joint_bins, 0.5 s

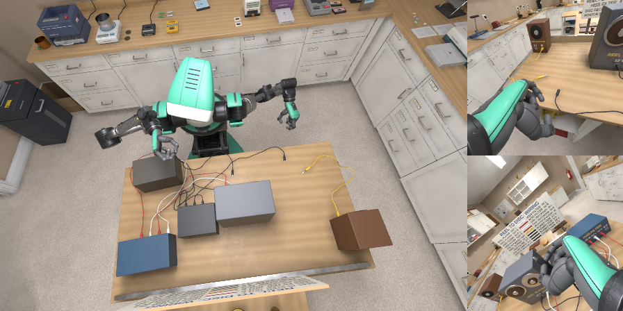R joints 133 59 -56 131 75 -76 138, 459 -61 356, 45 85 -26, 88 -48 -4, 1, tips 17 35 106, 19 56 108, 7 46 62, -10 44 56, -22 42 50. L joints 142 141 -62 132 109 -98 38, 249 454 137, 26 -39 -88, -82 -57 1, 18, tips 17 -24 107, 17 -69 108, 6 -43 74, -10 -40 66, -21 -39 60. Torso joints 101. Base. Camera 851 172 1110, -43 -1 -90, 10 99 -5

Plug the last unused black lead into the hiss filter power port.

115 143 114 118 124 104 100 0 129 133 124 130 124 124 128 128 128 128 128 128 128 128 128 128 128 128 128 128 128 128 46 128 128 128 128 128 128 128 128 128 128 128 128 128 128 128 128 128 128 128
